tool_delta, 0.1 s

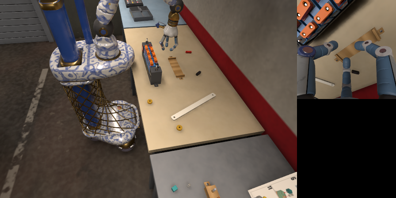R 139 600 975, -9 100 0, 85 8 53, 39, tips 0 -28 146, 23 14 146, -24 14 146. Base. Camera 1607, 2 75 66, 100 -3 0

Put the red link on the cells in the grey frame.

R511555510498499477501t500500500i500500500m499500500 B500500500
